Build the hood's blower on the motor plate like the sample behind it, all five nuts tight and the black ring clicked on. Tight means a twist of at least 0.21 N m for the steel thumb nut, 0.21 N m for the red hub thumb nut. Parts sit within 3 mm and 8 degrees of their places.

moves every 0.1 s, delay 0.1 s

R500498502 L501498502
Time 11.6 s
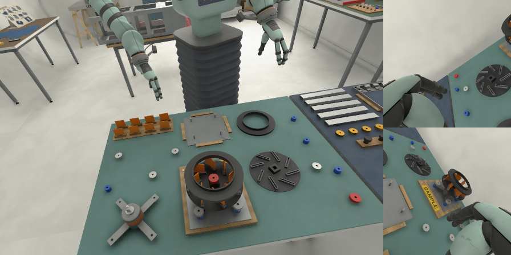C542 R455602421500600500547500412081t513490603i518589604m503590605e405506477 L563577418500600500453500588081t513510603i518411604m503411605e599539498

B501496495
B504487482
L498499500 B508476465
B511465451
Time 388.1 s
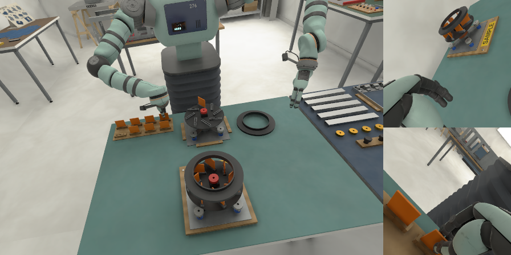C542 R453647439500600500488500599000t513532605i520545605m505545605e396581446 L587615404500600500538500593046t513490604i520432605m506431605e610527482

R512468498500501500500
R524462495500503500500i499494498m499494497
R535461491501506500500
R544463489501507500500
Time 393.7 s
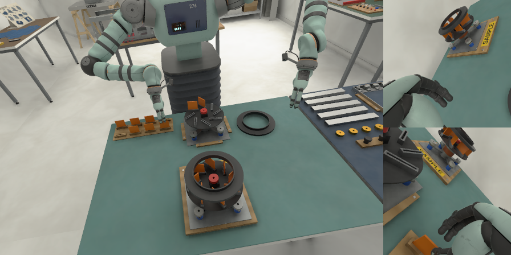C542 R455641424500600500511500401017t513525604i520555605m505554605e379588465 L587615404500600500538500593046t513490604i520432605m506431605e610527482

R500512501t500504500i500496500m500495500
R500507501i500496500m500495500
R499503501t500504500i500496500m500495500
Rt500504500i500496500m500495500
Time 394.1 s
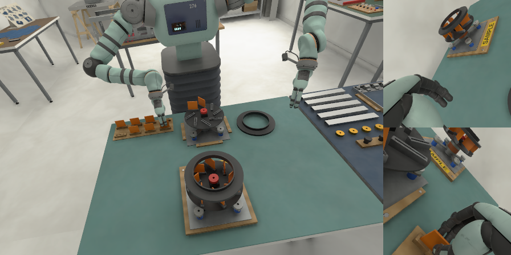C542 R455647424500600500512500401007t513529604i520550605m505548605e380590466 L587615404500600500538500593046t513490604i520432605m506431605e610527482

Rt500504500i500496500m500495500
Rt500504500i499496500m500498500
R500497501t500499500i499495500m500500499
R500489501t500504498i499499499m500497498e499493495
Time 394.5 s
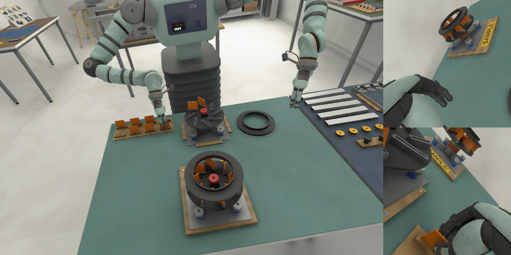C542 R455647424500600500512500401001t513532605i520546605m506545606e380590466 L587615404500600500538500593046t513490604i520432605m506431605e610527482

R501478500500499500500t501509496i499498498m499494497
R509468499500495500500t501515494i499497498m499493497
R519462498500490500500i499495498
R531461495500483501500
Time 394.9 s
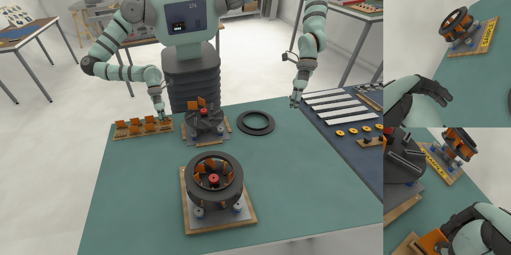C542 R456639424500600500516500401000t513533604i520545605m505544605e380586463 L587615404500600500538500592046t513490604i520432605m506431605e610527482

R540462494500479500500t501512496
R543464493500477500500
R543467493500477500500
R538479495500479500500
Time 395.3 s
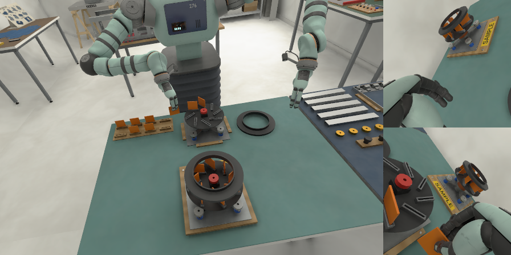C542 R472623421499600500544500410000t513534604i520545605m505544605e388580451 L587615404500600500538500593046t513490604i520432605m506431605e610527481

R531493496500483499500
R518507498500490499500
R507514499500496500500
R501511500
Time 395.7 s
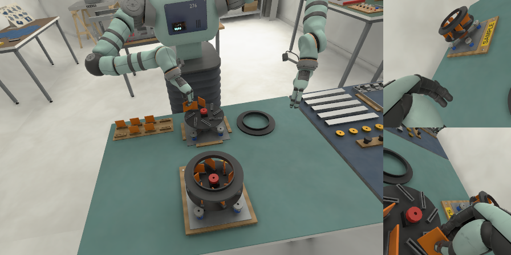C542 R486620420499600500564500424000t513534604i520545605m505544605e397579444 L587615404500600500538500593046t513490604i520432605m506431605e610527482

R499504501
R499501501500500499500
hold
hold
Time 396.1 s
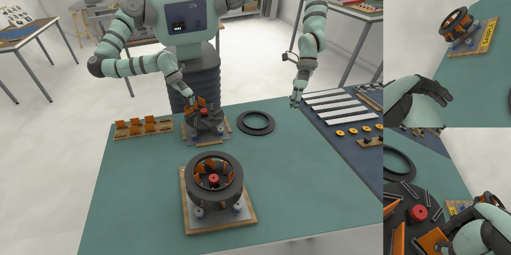C542 R487623419499600500565500424000t513534604i520545605m505544605e397581445 L587615404500600500538500593046t513490604i520432605m506431605e610527482

hold
R499500502497496498500
R499502503494492496500
R499504502495492496500
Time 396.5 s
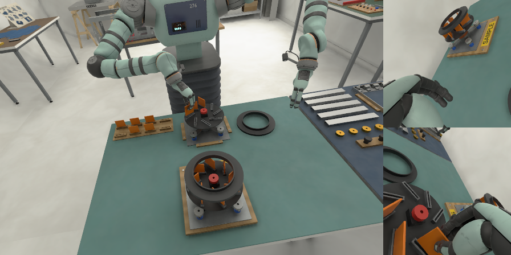C542 R487624420502600497568497427000t513534604i520545605m505544605e396581446 L587615404500600500538500592046t513490604i520432605m506431605e610527482

R499507502496494497500
R499509501
R499509501t500512495
R499505501
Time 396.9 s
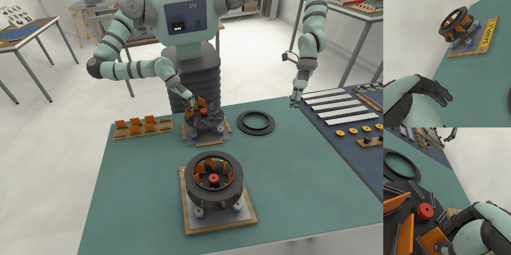C542 R487627420506600493573491432000t513534604i520545605m505544605e393584449 L587615404500600500538500593046t513490604i520432605m506431605e610527482

hold
hold
Rt500509497i499495498m500495498
Rt500503499i500498499m500498499
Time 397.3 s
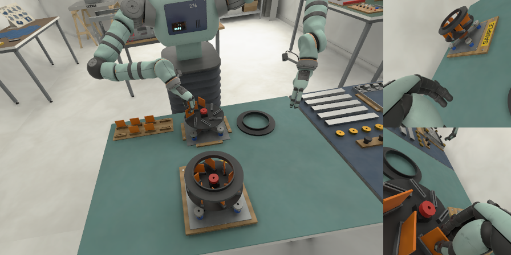C542 R487628420505600493573491432000t513534604i520545605m505544605e393585450 L587615404500600500538500593046t513490604i520432605m506431605e610527482

Rt500499500i500501500m500501500
R500498501t500499500i500502500
R500496501t500499500i500502500m500502500
R500493501t500498500i500503500m500503500
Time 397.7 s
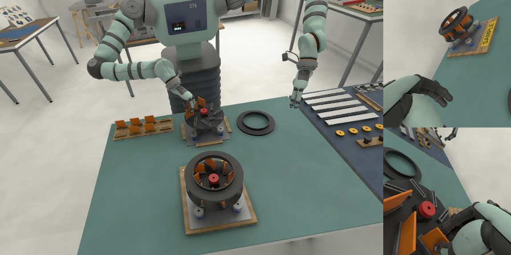C542 R487628420505600493573491432002t513532604i520547605m505545605e393585450 L587615404500600500538500593046t513490604i520432605m506431605e610527482

R499484501t500494500i500506500m500508500
R497477501500501500500t500491500i500508500m500510500e496484492
R486479501501505500500t500493500
R472487502502511500500
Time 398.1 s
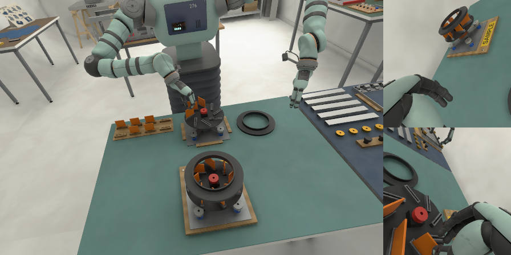C542 R486621420505600493572491431015t513526604i520553605m505553605e393581448 L587615404500600500538500593046t513490604i520432605m506431605e610527482

R455499504503518500500t500498500
R442510505503524501500
R437517505503526501500
R437520504503526501500
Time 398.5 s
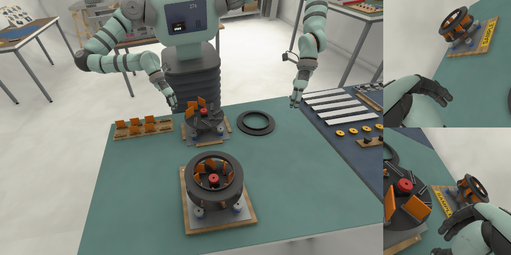C542 R465623421503600496549495413020t513523604i520556605m506556605e381577456 L587615404500600500538500592046t513490604i520432605m506431605e610527482

R440524504503525502500
R446526504503523503500
R462525503502516502500
R479522502501509501500
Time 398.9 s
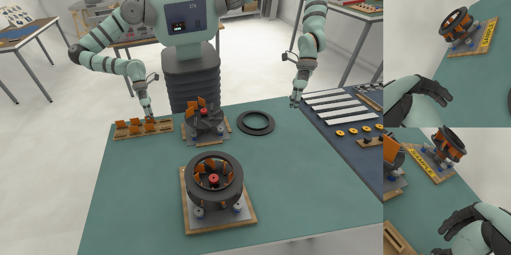C542 R441633421501600500516500401020t513523604i520556605m506556605e368575470 L587615404500600500538500593046t513490604i520432605m506431605e610527482

R491513501
hold
hold
hold
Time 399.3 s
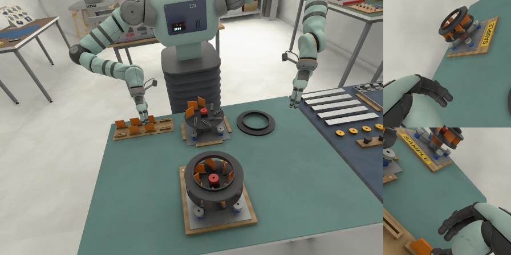C542 R437638421500600500511500401020t513523604i520556605m506556605e367577473 L587615404500600500538500593046t513490604i520432605m506431605e610527482

hold
hold
hold
R501499501
hold
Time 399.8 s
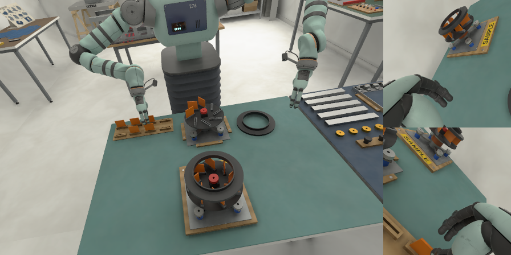C542 R437638422500600500511500401020t513523604i520556605m506556605e367577473 L587615404500600500538500593046t513490604i520432605m506431605e610527482

hold
hold
R500505502t500505500i500496500m500495500e501501499
R499512503500499500500
R499515502i500496500m500495500
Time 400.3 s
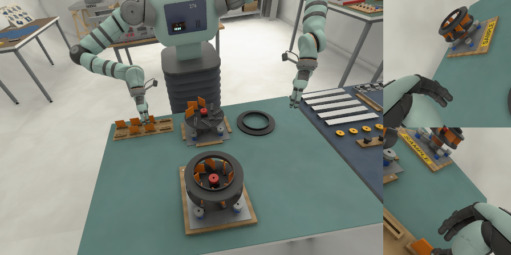C542 R437640422500600500511500401019t513523604i520555605m506555605e367577473 L587615404500600500538500593046t513490604i520432605m506431605e610527482

R500515501499499500500t500504500i500496500m500494500
R500511501t500504500i500496500m500495500
R500507501i500496500m500494500
R499503501t500504500i500495500m500494500
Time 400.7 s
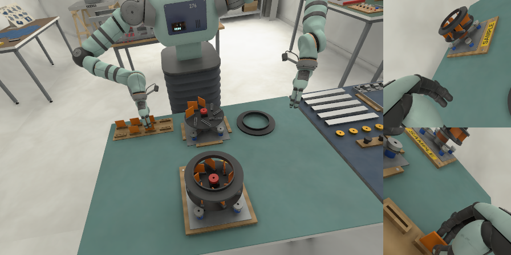C542 R437646422500600500512500401008t513529604i520550605m506548606e368581474 L587615404500600500538500593046t513490604i520432605m506431605e610527482

Rt500504500i500495500m500495500
R500499501t500504500i500495500
Rt500501500i499498500m500498499
R500497501t500506498i499499499m499496498
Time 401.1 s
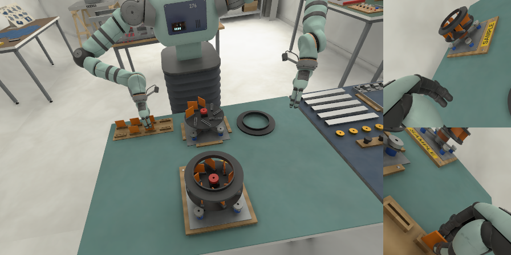C542 R437647422500600500512500401001t513531605i521545605m506544606e369581475 L587615404500600500538500593046t513490604i520432605m506431605e610527482

R500487501t501511495i498497498m499494496
R501477499500498500500t501514495i499496498m499493496
R510471491500491500500t501513495i499495498
R521469482500483500500i499494498m499492497
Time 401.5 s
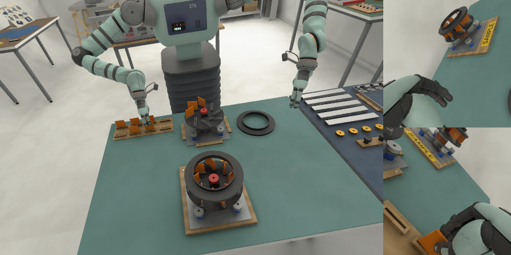C542 R437642422500600500514500401000t513533604i520545605m505543605e368579474 L587615404500600500538500593046t513490604i520432605m506431605e610527482

R533472473500474500500
R541476466500467500500m499492496
R549477468499462500500
R554477477499459500500
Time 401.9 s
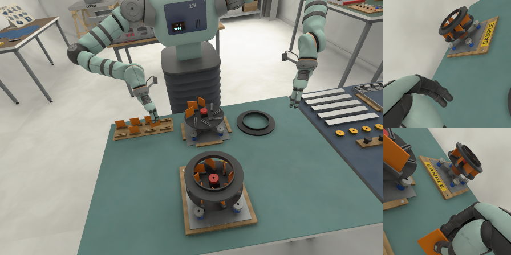C542 R451631411499600500549500413000t513533604i520545605m505543606e373572461 L587615404500600500538500593046t513490604i520432605m506431605e610527481

R557478489499459500500
R559479500499460500500
R557482508500463500500
R551488512500467500500
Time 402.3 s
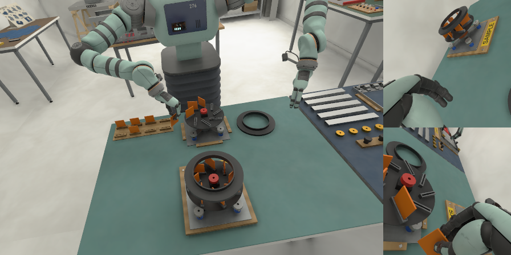C542 R476622405499600498590500456000t513533604i520545605m504542606e388567445 L587615404500600500538500593046t513490604i520432605m506431605e610527482

R536499510500477500500
R520508507499487500500
R508507504499494499500
R500503502
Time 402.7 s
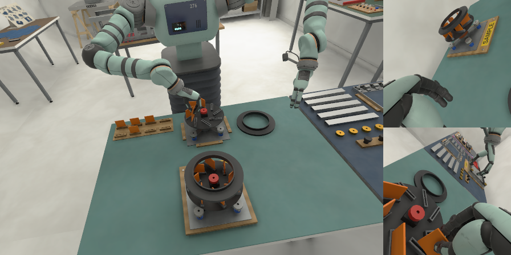C542 R492622409499600498600501491000t513533604i520545605m504542606e402568437 L587615404500600500538500593046t513490604i520432605m506431605e610527482

hold
hold
hold
R500500501501495498500
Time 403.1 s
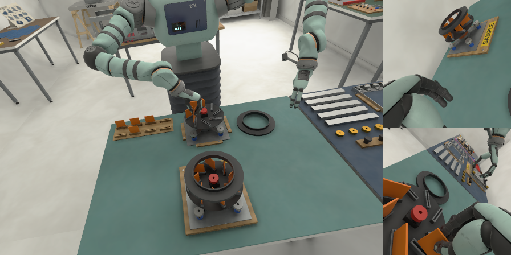C542 R493623410500600497600500493000t513533604i520545605m504542606e402569438 L587615404500600500538500593046t513490604i520432605m506431605e610527482

R500502501502490496500
R499504501502490496500t499512495m500493496
R498507501502492498500
R498509501501495499500
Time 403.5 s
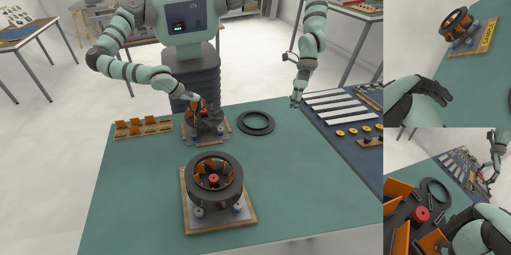C542 R493624410504600500600496504000t513533604i520545605m505542606e403572438 L587615404500600500538500593046t513490604i520432605m506431605e610527482

R499509502
R499506502
hold
R499502501
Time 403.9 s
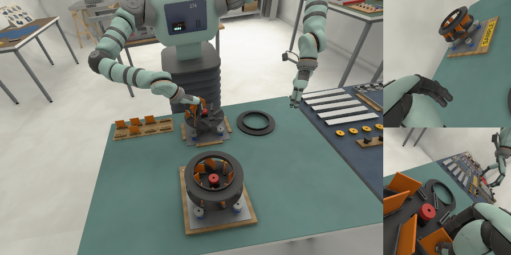C542 R493627410505600501600495508000t512533604i520544605m505543605e404574439 L587615404500600500538500593046t513490604i520432605m506431605e610527482

hold
R498502501
R498498501t502511496
R498493502
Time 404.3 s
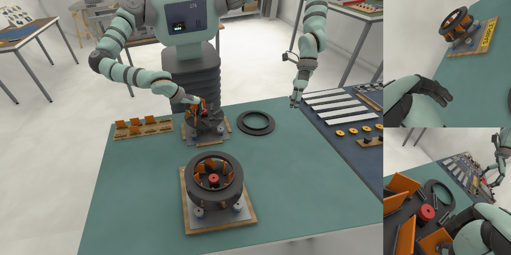C542 R493627410505600501600495508000t511534603i520544605m505543606e404574439 L587615404500600500538500593046t513490604i520432605m506431605e610527482

R498488502
R499487501
R499491501
hold
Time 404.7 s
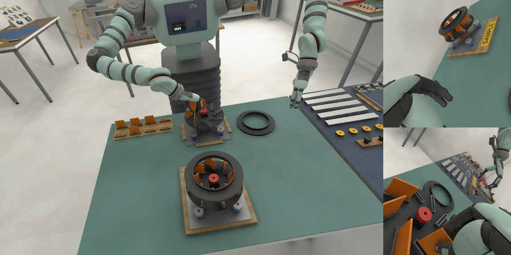C542 R493624410505600501600495508000t512533604i520545605m505543606e403572438 L587615404500600500538500593046t513490604i520432605m506431605e610527482

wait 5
R499499501
hold
hold
R500503502499502502500
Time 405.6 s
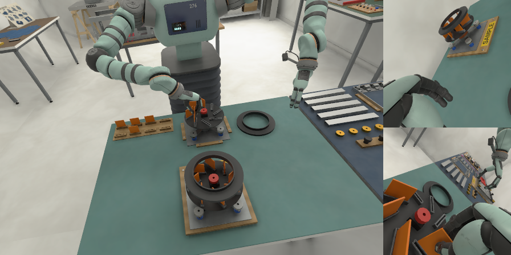C542 R493623410505600501600495508000t512533604i520545605m505543606e403571438 L587615404500600500538500593046t513490604i520432605m506431605e610527482

R501508503498503504500t502511497i498493497
R500511502
R499511502500500502500
R499506501500500501500
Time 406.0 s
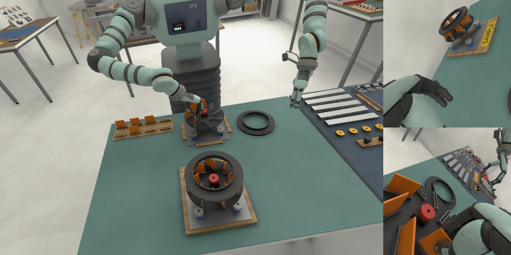C542 R493627410501600500600499505000t512533604i519544605m505543606e404572438 L587615404500600500538500593046t513490604i520432605m506431605e610527482

R499503501
hold
hold
R498497501
